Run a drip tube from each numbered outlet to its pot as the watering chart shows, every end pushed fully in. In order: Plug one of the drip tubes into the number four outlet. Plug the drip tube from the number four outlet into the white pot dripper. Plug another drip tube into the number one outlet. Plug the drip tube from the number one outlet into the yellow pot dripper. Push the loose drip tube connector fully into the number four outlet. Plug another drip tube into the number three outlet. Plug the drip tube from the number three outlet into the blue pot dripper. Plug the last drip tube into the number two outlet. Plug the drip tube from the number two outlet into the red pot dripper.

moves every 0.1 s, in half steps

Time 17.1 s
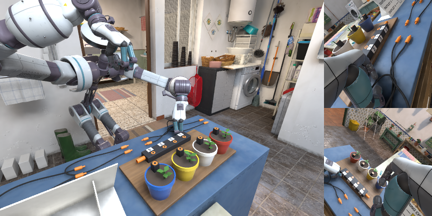C523 R462526401500600500583500444016t525532634i526584635m508554593e335514397 L521614432500600500506500600009t524462633i526421636m508445593e525585568

Li501505500
Lt500497500i501505500
Lt500498500i500505500
Lt500497500i500505500
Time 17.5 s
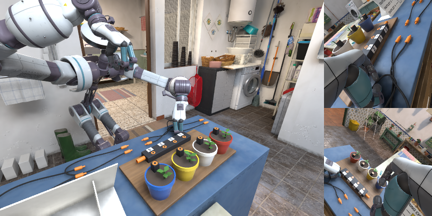C523 R462526401500600500583500444016t525532634i526584635m508554593e335514397 L521614432500600500506500600001t524458633i527428635m508445593e525585568

Lt500497500i500505500
Lt500496500i501505500
Lt500496500i501505500
Lt500495499i501505499
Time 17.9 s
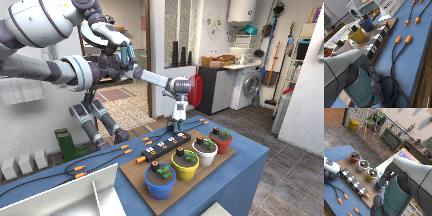C523 R462526401500600500583500444016t525532634i526584635m508554593e335514397 L521614432500600500506500600000t524455634i528432636m508445593e525585568

Lt500495499i500502499
Lt501492496i501507496m500501498
Lt502485491i503515491m500501496
Lt504478487i505521486
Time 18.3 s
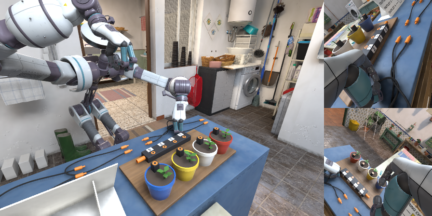C523 R462526401500600500583500444016t525532634i526584635m508554593e335514397 L521614432500600500506500600000t524452633i528435635m508446591e525585568

Lm500500496
Lm500500496
Lt503479488m500500496
Lm500500496
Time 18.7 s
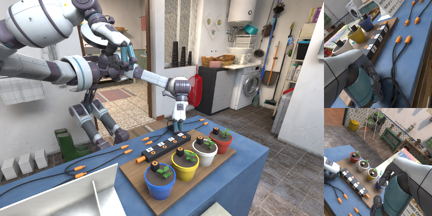C523 R462526401500600500583500444016t525532634i526584635m508554593e335514397 L521614432500600500506500600000t524451633i528437634m508446586e525585568

Li504519487m500500496
Lm500500496
L500494500m500500496
L500486500m500499497
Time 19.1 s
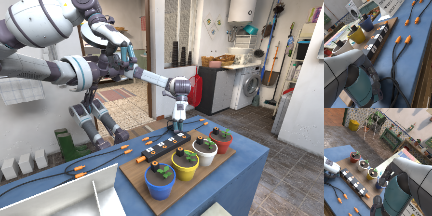C523 R462526401500600500583500444016t525532634i526584635m508554593e335514397 L521614432500600500506500600000t524451633i528436634m509446581e525585568

L500474500
L500464500m500499499
L500448500
L501436499
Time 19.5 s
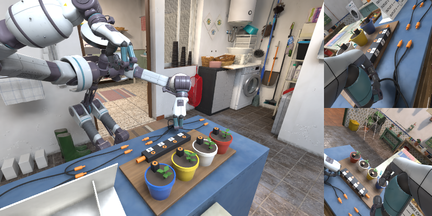C523 R462526401500600500583500444016t525532634i526584635m508554593e335514397 L521607433500600500506500600000t524451633i528436634m509445579e526582567

L501424499
L501418501e508452488
L503410500e508446488
L503408500e507444487
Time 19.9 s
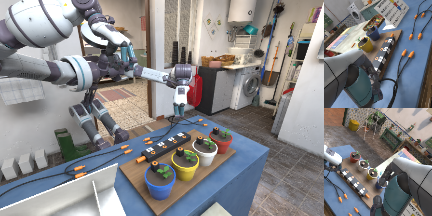C523 R462526401500600500583500444016t525532634i526584635m508554593e335514397 L522591433500600500506500600000t524451633i528436634m509444579e527573565

L504408498
L506408500
L510410498
L514412500
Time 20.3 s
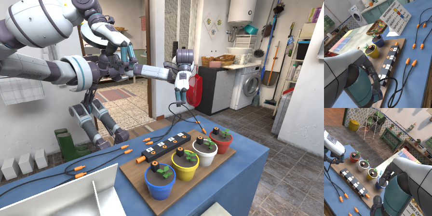C523 R462526401500600500583500444016t525532634i526584635m508554593e335514397 L523575432500600500506500600000t524451633i528436634m509444579e528563562

L521412498
L524416498
L527424498e497446483
L528434499
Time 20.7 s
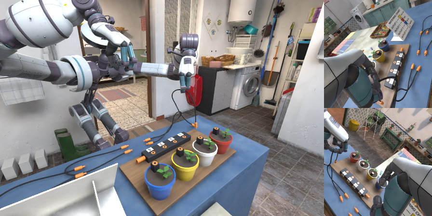C523 R462526401500600500583500444016t525532634i526584635m508554593e335514397 L528556432500600500506500600000t524451633i528436634m509444579e527553558

L528446499
L525456499
L520470499
L514480500
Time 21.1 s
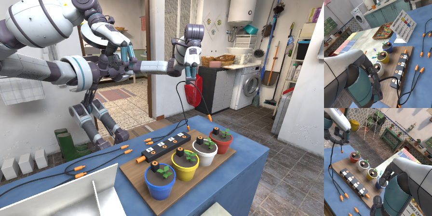C523 R462526401500600500583500444016t525532634i526584635m508554593e335514397 L532547432500600500507500600000t524451633i528436634m509444579e526546555

L508490500
hold
L500500500499500499500
hold
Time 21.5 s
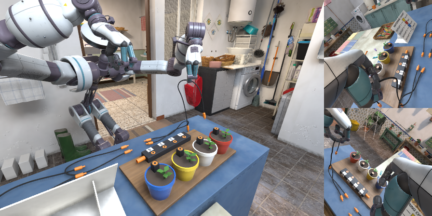C523 R462526401500600500583500444016t525532634i526584635m508554593e335514397 L534545432500600500506500600000t524451633i528436634m509444579e526545555

hold
hold
hold
hold
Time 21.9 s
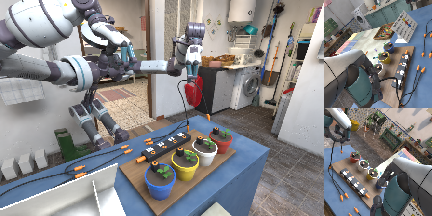C523 R462526401500600500583500444016t525532634i526584635m508554593e335514397 L534545432500600500506500600000t524451633i528436634m509444579e526546555

hold
hold
hold
hold
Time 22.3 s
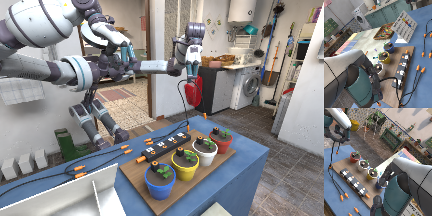C523 R462526401500600500583500444016t525532634i526584635m508554593e335514397 L534545432500600500506500600000t524451633i528436634m509444579e526546555

hold
hold
hold
hold
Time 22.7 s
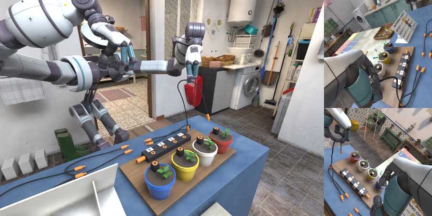C523 R462526401500600500583500444016t525532634i526584635m508554593e335514397 L534545432500600500506500600000t524451633i528436634m509444579e526546555

hold
hold
hold
hold
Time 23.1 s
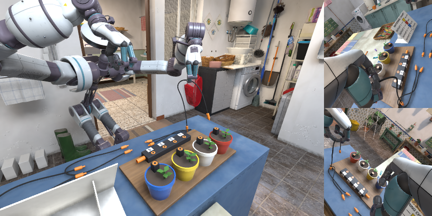C523 R462526401500600500583500444016t525532634i526584635m508554593e335514397 L534545432500600500506500600000t524451633i528436634m509444579e526546555

hold
hold
hold
hold
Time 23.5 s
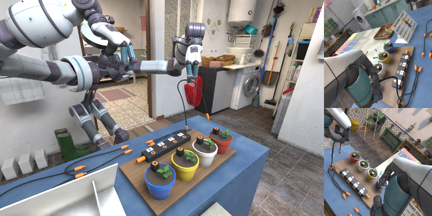C523 R462526401500600500583500444016t525532634i526584635m508554593e335514397 L534545432500600500506500600000t524451633i528436634m509444579e526546555

hold
hold
hold
hold
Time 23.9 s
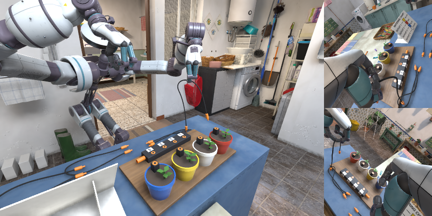C523 R462526401500600500583500444016t525532634i526584635m508554593e335514397 L534545432500600500506500600000t524451633i528436634m509444579e526546555

hold
hold
hold
hold
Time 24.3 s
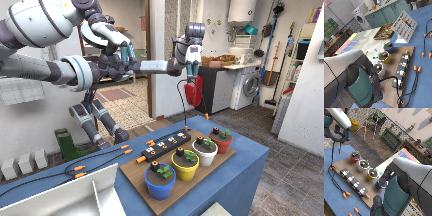C523 R462526401500600500583500444016t525532634i526584635m508554593e335514397 L534545432500600500506500600000t524451633i528436634m509444579e526546555

hold
hold
hold
hold
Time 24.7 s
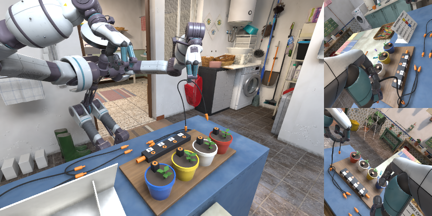C523 R462526401500600500583500444016t525532634i526584635m508554593e335514397 L534545432500600500506500600000t524451633i528436634m509444579e526546555

hold
R500510503496492502500 L500492500
R503522506492482506500 L499484499
R503534508486472509500 L496472496
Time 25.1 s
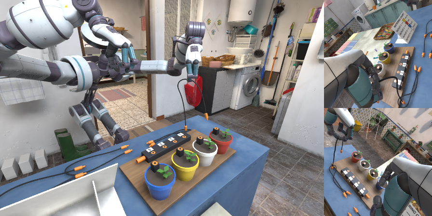C523 R462528402499600497586500449016t525532634i526584635m508554593e335514397 L534544432500600500506500600000t524451633i528436634m509444579e526545555

R503538511480464509500 L493464493500498500500
R502538513478460509500 L484456488
R500536511476458508500 L474452484497496500500
R499534510475456506500 L464450477496494499500e490464485
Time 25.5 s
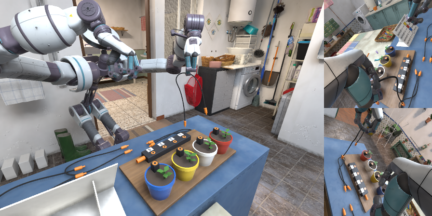C523 R463535403495598483595500470016t525532634i526584635m508554593e334516396 L532537430500600499506501600000t524451633i528436634m509444579e524540551

R499536510473456505500 L457450470493490499500
R500534511473456502500 L444448461493490499500
R499532510475456501500e479528496 L438450455492488500500
R497530509474456498500e473534497 L434448451490488499500
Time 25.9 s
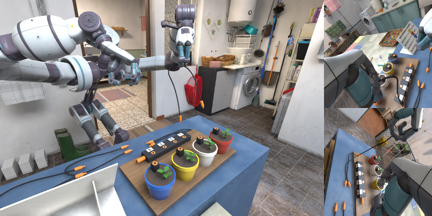C523 R463542405502592462600500504016t525532634i526584635m508554593e330521396 L521526422501600495498505600000t524451633i528436634m509444579e521533546

R497530509476456496500e469534498 L431454451490486499500
R495532509476456494500e463536501 L431462451490486499500
R495532509476456494500e460540501 L432472452490488499500
R495532506476456491500e455540504 L438484455490490499500
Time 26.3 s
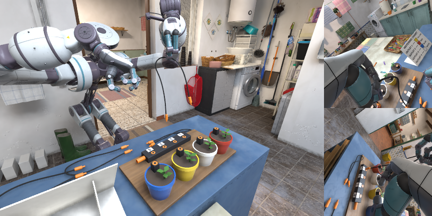C523 R463548406518584449594500534017t525532634i526584635m508554593e324528396 L507518412502599488489512599000t524451633i528436634m509444579e516527539

R496532504478456488500e452542507 L445492459493490499500
R496532507478456485500 L455496466494492500500
R495534506478456485500 L460498473494494500500
R493536504480456484500 L471500481496494499500
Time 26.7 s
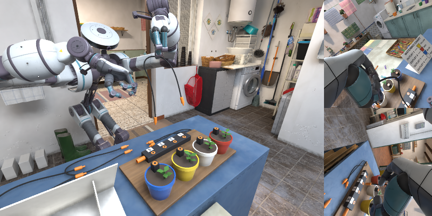C523 R463553407539574445582500558017t525532634i526584635m508554593e314536397 L498516405503599485483515597000t524451633i528436634m509444579e513526534

R494536503481456482500 L481500488
R494538503485454481500 L493500493
R496542502485454481500 L497500497499500501500
R497544500487458479500
